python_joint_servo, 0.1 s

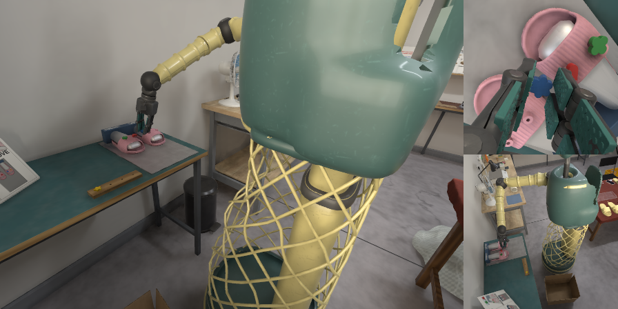R joints 87 23 62 100 68 53 -25, 719 48 892, 22 13 -97, 89 37 26, 22. Torso joints 833. Base. Camera -171 645 1289, 47 -75 -46, -83 -56 7
arm.servo_j([1.526, 0.399, 1.088, 1.753, 1.181, 0.929, -0.442])
arm.gripper.move(0.022)
torso.move(0.833)
base.move(0.000, 0.000, 0.000)

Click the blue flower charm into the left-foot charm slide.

arm.servo_j([1.549, 0.408, 1.084, 1.642, 1.414, 0.994, -0.720])
arm.gripper.move(0.000)
